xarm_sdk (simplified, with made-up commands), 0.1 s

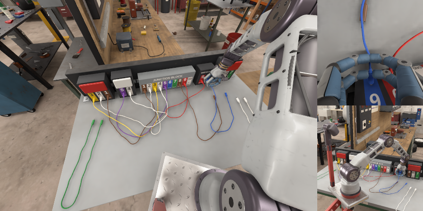R 901 9 34, -8 17 -98, -44 88 18, 0, tips 19 -6 129, 18 4 130, -18 11 129, -18 -10 129. Base. Head 16 55. Camera 242 210 594, 55 16 -82, 28 -96 0
arm.set_servo_cartesian([901.2, 9.5, 33.9, 169.5, 0.4, -153.4])
arm.set_gripper_position(0)
arm.move_thumb(18.6, -6.0, 129.2)
arm.move_index(18.4, 4.1, 130.0)
arm.move_middle(-18.4, 10.8, 128.8)
arm.move_ring(-18.4, -10.2, 128.8)
base.move(0.0, 0.0, 0.0)
head.move(16.2, 55.1)

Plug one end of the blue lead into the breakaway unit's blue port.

arm.set_servo_cartesian([902.9, 10.1, 34.1, 169.6, 0.4, -153.4])
arm.move_thumb(18.1, 10.6, 115.7)
arm.move_index(18.4, -22.3, 106.9)
arm.move_middle(-18.4, -14.5, 110.3)
arm.move_ring(-18.4, 14.7, 109.5)
base.move(0.2, 0.1, 0.0)
